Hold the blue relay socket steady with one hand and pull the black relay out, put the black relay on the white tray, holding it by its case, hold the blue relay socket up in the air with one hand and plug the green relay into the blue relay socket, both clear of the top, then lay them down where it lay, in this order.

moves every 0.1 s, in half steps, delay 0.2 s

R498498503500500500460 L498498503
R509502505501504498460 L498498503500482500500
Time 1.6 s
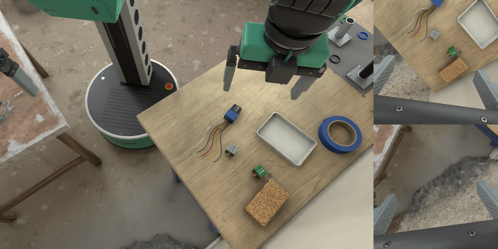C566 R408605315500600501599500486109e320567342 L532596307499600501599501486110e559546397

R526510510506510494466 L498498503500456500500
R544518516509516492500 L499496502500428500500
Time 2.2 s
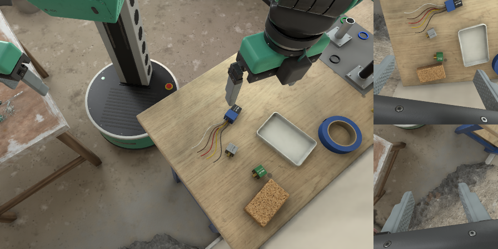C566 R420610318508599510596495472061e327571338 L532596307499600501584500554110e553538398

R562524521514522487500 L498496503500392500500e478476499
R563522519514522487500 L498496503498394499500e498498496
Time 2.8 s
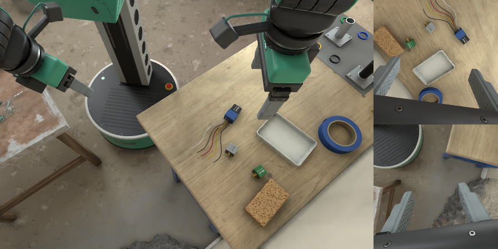C566 R439617323523595521586490450061e336578335 L532596307499600501494499600085e549532399

R540514514508514491500 L503558531489480519500e544548543
R524508511505508496500 L503568536485478522500e547556552
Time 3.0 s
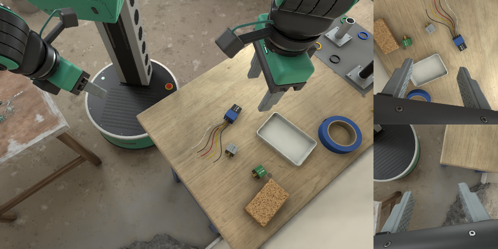C566 R446620325528593523581490443061e340581334 L532600309495600498482501598062e551534401

L501572535484476523500e539554557
R499498502501502498500 L501572535486476524500
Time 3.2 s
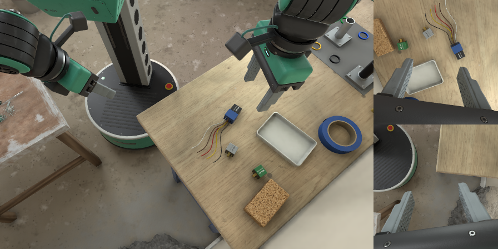C566 R450621326531592525578490439061e342583333 L533607312488599493474504597062e555539406

L501570535487476523500
L502570533487474523500
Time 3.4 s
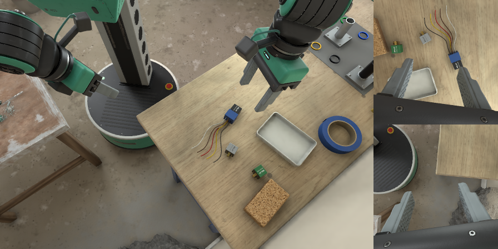C566 R451622326532592525578490438061e343583333 L533615316480597486465507593062e560545413

L504570534486474524500
L505570535486476524500
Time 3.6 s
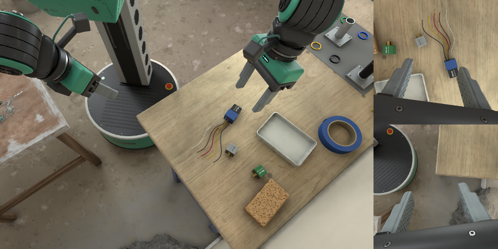C566 R450622326532591525578490438061e343584333 L534625320472593477453508588062e563551423

L505570535487476523500
L505570532487474523500
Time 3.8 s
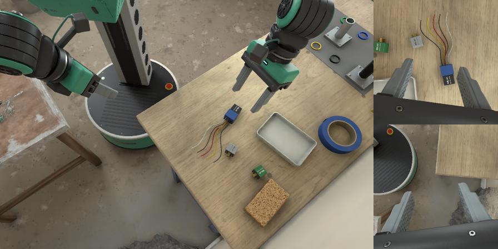C566 R450622326532591525578490438061e343584333 L534631323467590471446508584062e563552426

L505568532487474523500
L505566532487476523500
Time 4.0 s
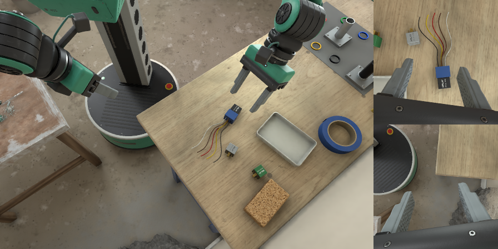C566 R451622326532591525578490438061e343584333 L535639326463585463438507578062e563555431

L507564532487478523500
L506554526489480519500
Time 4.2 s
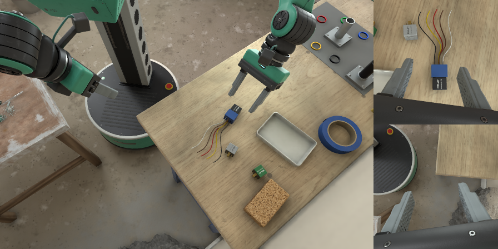C566 R450622326532591525578490438061e343584333 L536648330459578453428504570062e564561438

L503536520493486512500
L500518512497492505500
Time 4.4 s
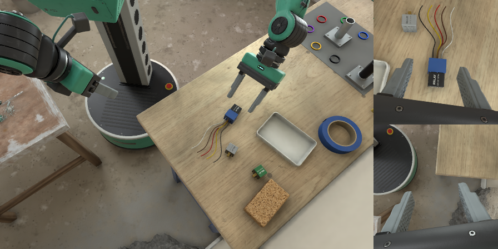C566 R450622326532591525578490438061e343584333 L536654333457574448424502565062e565564441

L499506506499498502500
hold
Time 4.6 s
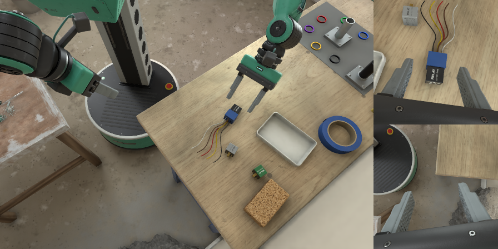C566 R451622326532591525578490438061e343584333 L537657334457571444421500562062e565568444

hold
hold
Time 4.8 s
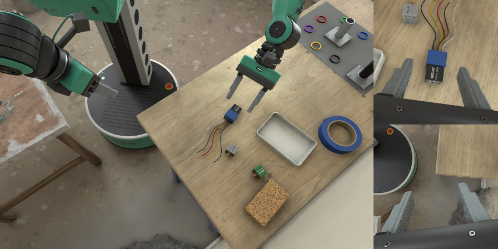C566 R450622326532591525578490438061e343584333 L537658334457571444421500561062e565569444

hold
R498496503 L499496502
R497496505 L498494503
hold
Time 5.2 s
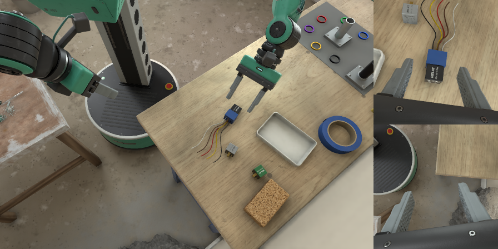C566 R450622326532591525578490438061e343584333 L537658335457571444421500561062e565569444

hold
R498498503
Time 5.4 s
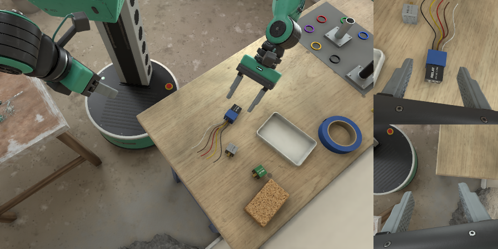C566 R450621326532591525578490438061e342584333 L537657335457571444421500561062e565568445

hold
L498502503500500500485
L499516506e505518498
L502530505e510532499
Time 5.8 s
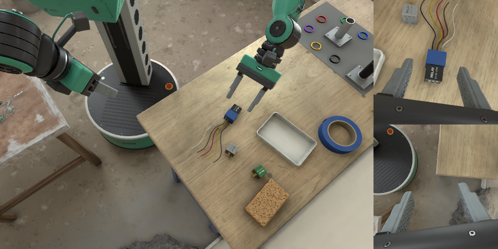C566 R450621327532591525578490438061e342584333 L537657335457571444421500561062e565568445

L501534503e512532495
L498534499e512524486
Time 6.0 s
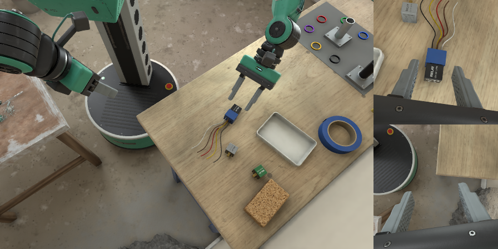C566 R450621327532591525578490438061e342584333 L537660335457571444421500561047e566572445

L495532497e512518479
L493526496e510514478
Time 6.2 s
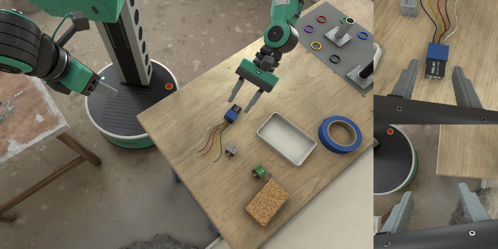C566 R450621327532591525578490438061e342584333 L537664335456571444421500561047e567575444

L496512500e505508487
Le502502497
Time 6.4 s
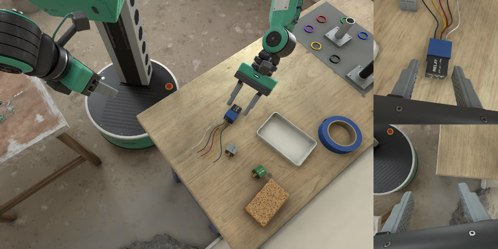C566 R450621327532591525578490438061e342584333 L537667335456571444421500561047e568575443

L498496503498500499460
L499498502498500499460
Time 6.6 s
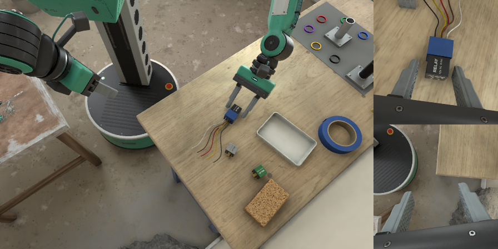C566 R450621326532591525578490438061e342584333 L536669334456571444421500561047e568576442

L499498502500500500460
hold
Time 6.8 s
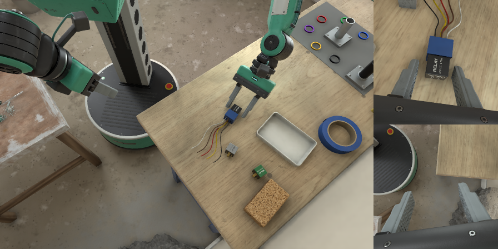C566 R450621327532591525578490438061e342584333 L536669335457571444421500561047e568576442

hold
hold
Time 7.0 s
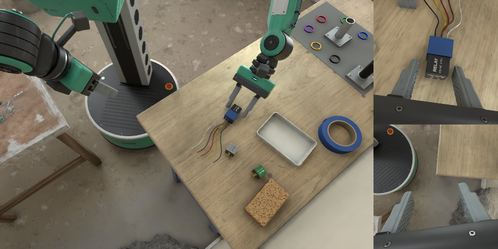C566 R450621327532591525578490438061e342584333 L536669335457571444421500561047e568576442

L499498502500500500472
hold
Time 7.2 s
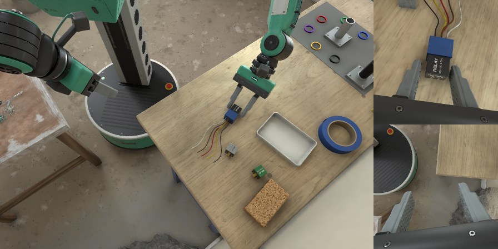C566 R450621327532591525578490438061e342584333 L536669335457571444421500561028e568576442

hold
hold
R515504506502504497500 L494474503500502500500
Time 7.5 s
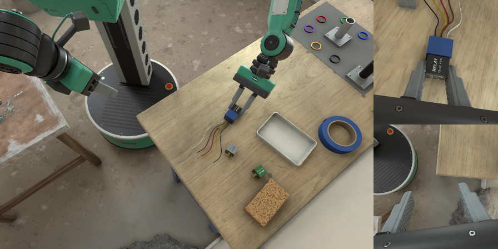C566 R450621327532591525578490438061e342584333 L536669335456571444421500562027e568576442

R533510512506512494500 L486448504500504500500
R553516516512518491500 L468432507500512500500
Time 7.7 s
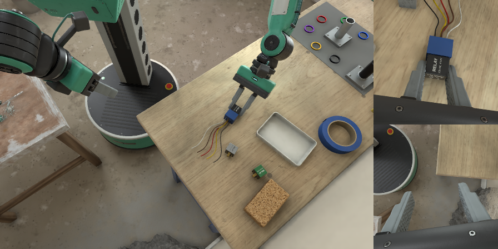C566 R452622327533591525577489437061e343584333 L536667334456571445421500562027e568575442

R570522519516524488500 L451428509498518499500
R578526521517526487500 L434444511498526499500
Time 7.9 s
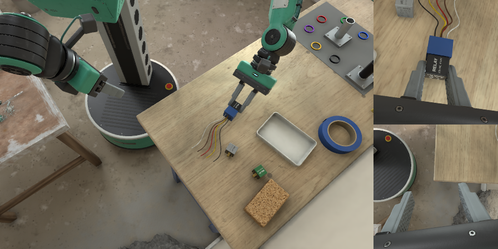C566 R457624328538589527572490432061e346587332 L533660335454571446424500565027e567572444

R578526521516528484500e539532497 L422466511500532500500
R579524519518528485500e535530499 L415478512499534502500
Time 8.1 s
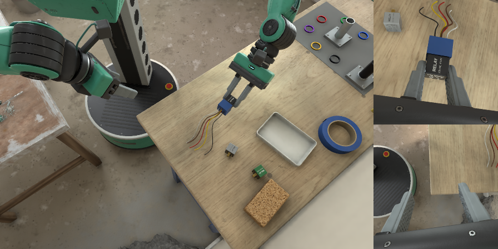C566 R464626330543586528567491426061e348589332 L529654335452571449428501569027e566570445

R579524519518528485500 L414480513499534502500
R576524520515526486500 L417482513500534500500
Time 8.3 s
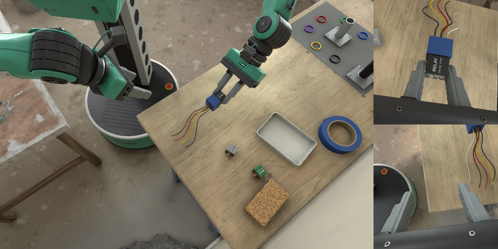C566 R472629332550582529558493419061e352592332 L520652336445571456437500578027e566570443

R570522519514524487500 L424484512500530500500
R552516513510518490500 L441486510500524500500
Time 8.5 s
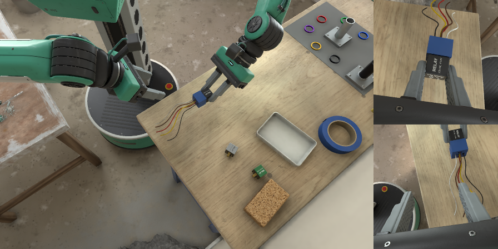C566 R481632334557577529549496413061e357595332 L511650338440571463448500585027e567571440

R532508509507512492500 L462488506500516500500
R513502505503506495500 L479492504
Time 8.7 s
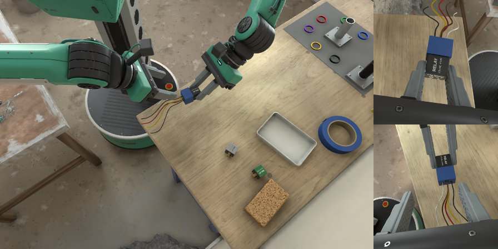C566 R490635336563572528541499409061e362600332 L502648339436571471459500591027e569572435

L492496502499502502500
hold
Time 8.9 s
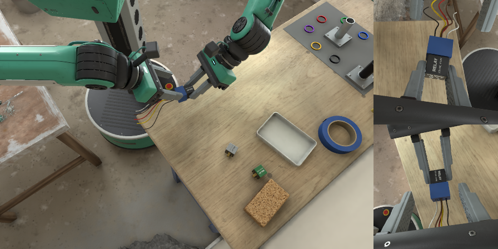C566 R492635336565571527539500408061e363600332 L500648339435571473462500592027e570573433

hold
R501516503500502500485
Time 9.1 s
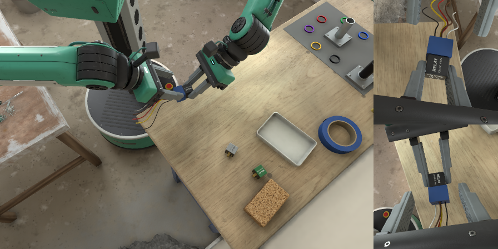C566 R491635336565571527538500408061e363601332 L499648339434571473462500593027e570573433

R503534502
R503540502500502500500
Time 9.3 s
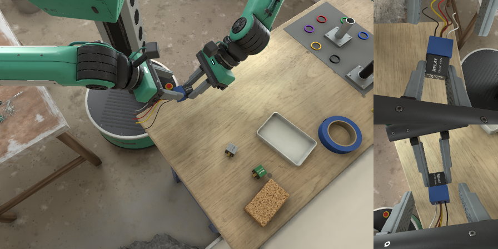C566 R492636336566571527538500407047e363601332 L499648339434570473462500593027e570573433

R503536502 L498498503
R504534505 L498498503
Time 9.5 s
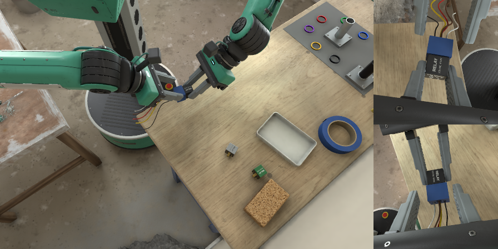C566 R492641336566571526537500407046e364604332 L499648339434570473462500592027e570573433

R504528505
R502514504
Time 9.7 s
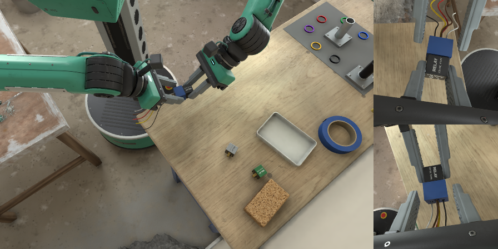C566 R493645336566571526537500407046e364606332 L499648339434570473462500592027e570573433

hold
hold
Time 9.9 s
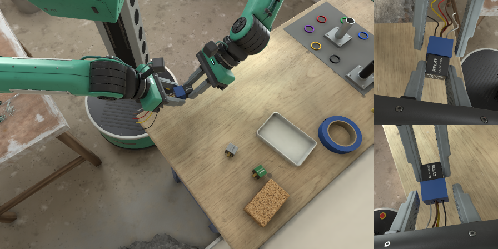C566 R493647336566571526537500407046e364607333 L499648339434570473462500592027e570573433

R496498502500500500460
R496498502500500500460
R499498502500500500460
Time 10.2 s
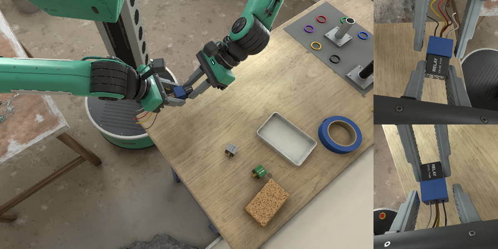C566 R494647336566571526537500407046e365607333 L499648339434570473462500592027e570573433

hold
hold
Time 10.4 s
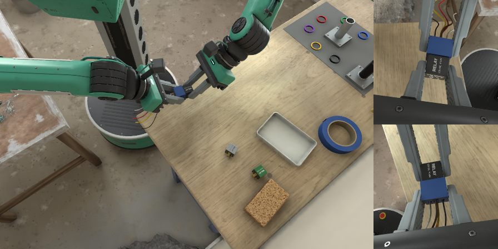C566 R493647336566571526537500407031e365607333 L499648339434570473462500592027e570573433

hold
hold
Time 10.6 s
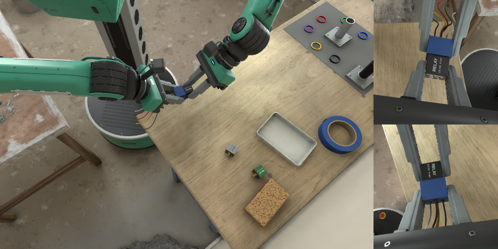C566 R493647336566571526537500407031e365607333 L500648339434570473462500592027e570573433

R495498502499500502500 L499496502499500497500
R491496500499502502500 L501496503
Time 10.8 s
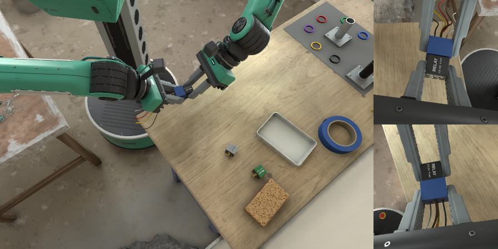C566 R493647336566571526537500407031e365607333 L500648339434570473462500592027e570573433

R489498499501504498500 L502496504499492502500
R488498498501506498500 L506498506499488502500
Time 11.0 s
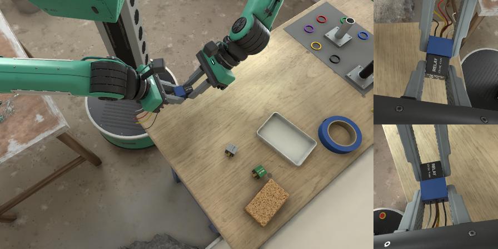C566 R493647336566571526537500407031e365607333 L499647339435571473462500592027e570573433

R488498498499498506500 L509496505500504496500
R489496496497492510500 L512496502503516490500
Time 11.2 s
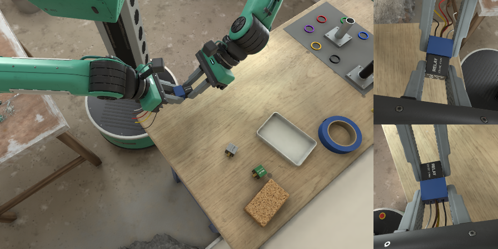C566 R493647336566570526536500407031e364607333 L499647339435570472460500592027e570573434

R490498494498498503500 L512498502500502496500
R489498496503508495500 L509500505497484505500
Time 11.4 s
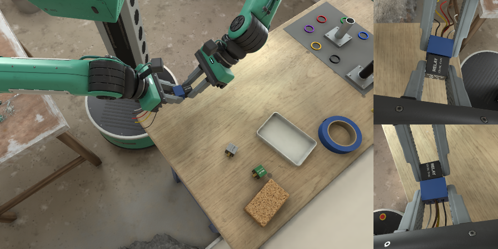C566 R493647337566571526536500407031e364607333 L499647339435571472461500592027e570573434

R487496499500502500500 L508496507499496497500
R488496498495494509500 L511494504504514489500
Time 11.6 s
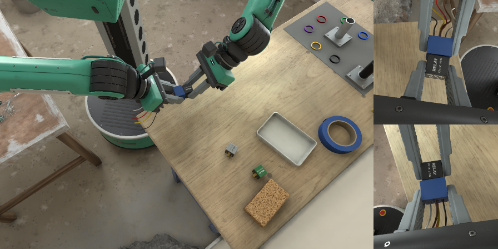C566 R493647336564572526538500407031e365606333 L500648339435571474463500593027e570573433

R491498495500500504500 L512498502500502496500
R491500495503508495500 L511502504497484505500
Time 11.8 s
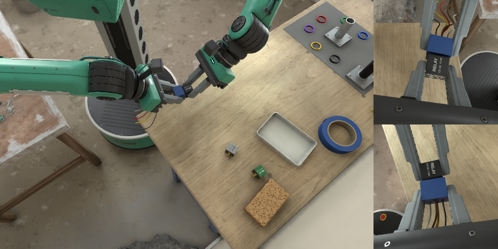C566 R493647337565571526537500407031e365606333 L499647340435571474463500593027e570573432

R488496498500500500500 L509496505498496499500
R488494498497492510500 L510494503503514490500
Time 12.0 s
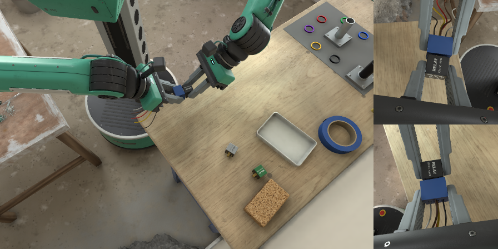C566 R493647336565572526537500407031e365606333 L500647339435572474464500593027e570573433

R489498496500500504500 L512498502500502496500
R491500495503508495500 L511500504497484505500
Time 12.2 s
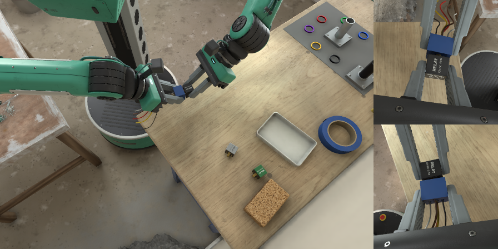C566 R493647337565571526537500407031e365606333 L500647340435571474463500593027e570573433

R488498498500502500500 L508496507499496497500
R487496499494492510500 L510494506502514488500
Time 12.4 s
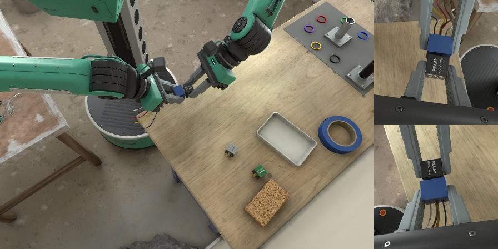C566 R493647336565572526537500407031e365606333 L500647339435571475464500593027e570573433

R490498494497498505500 L512498502500502496500
R491500495503508495500 L511500504496484507500
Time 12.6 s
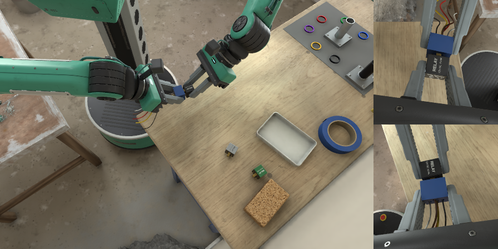C566 R493647337565571526537500407031e365606333 L500647340435572474463500593027e570572433

R488498498500502500500 L509498505500496500500
R487496499497492510500 L509494505504516489500
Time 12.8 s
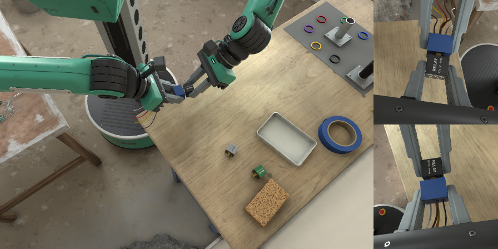C566 R493647336564572526538500407031e365606333 L500647340435572474463500593027e569572433

R490498494498496508500 L511496501502510492500
R493498496500502500500 L508498502499494502500e498504512
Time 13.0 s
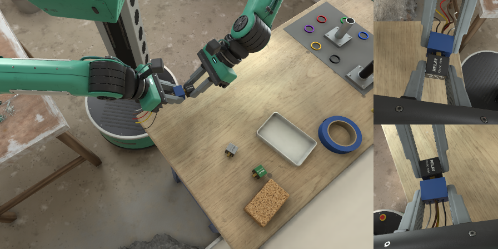C566 R493647337566571526536500407031e364607333 L500647340435570472461500592027e569572435

R495496504500504496500 L500498504498492503500e499506513
R497496505
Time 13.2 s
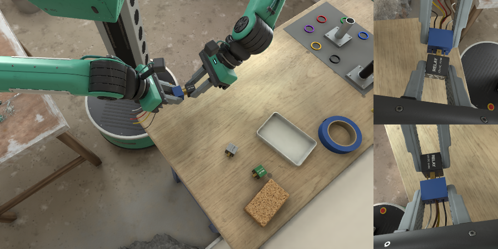C566 R492647336563573526538500408031e365606333 L502647340436573476466500594027e569572433

hold
hold
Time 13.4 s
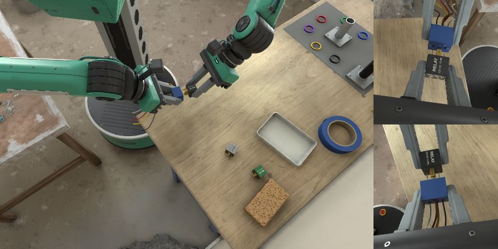C566 R491647336565572525537500407031e363606332 L502647340436572473462500593027e569572435

hold
hold
